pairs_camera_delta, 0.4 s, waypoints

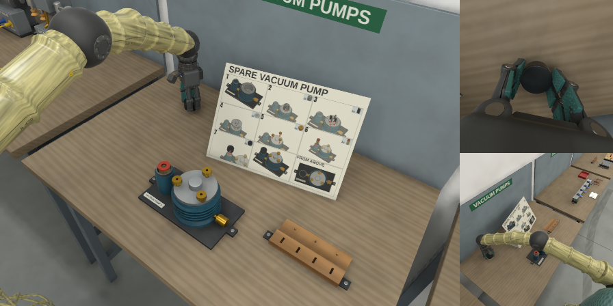R -147 -194 1262, -2 72 69, -41 -64 65, 51. Base. Camera 1653, 2 -71 -70

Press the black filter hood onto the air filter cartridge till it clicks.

position x=+1 y=-9 z=-10 rotation rx=-0.3 ry=+0.4 rz=+0.3 grip=-10 | base forward=+0 left=+0 turn_left=+0.0
